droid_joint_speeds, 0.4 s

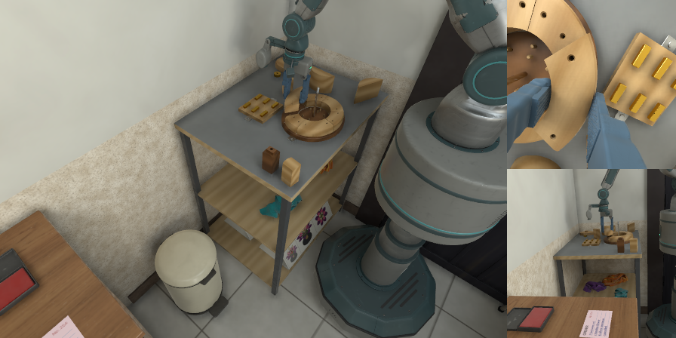R joints -17 41 111 0 25 82, 532 152 78, 5 2 -100, 91 42 5, 46. Torso joints 251. Base. Camera -133 792 705, 54 -39 -75, -59 -81 0

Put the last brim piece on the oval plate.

[0.00, 0.02, 0.00, 0.03, -0.02, -0.03, 0.61, 0.000, 0.000, 0.000, 0.000]
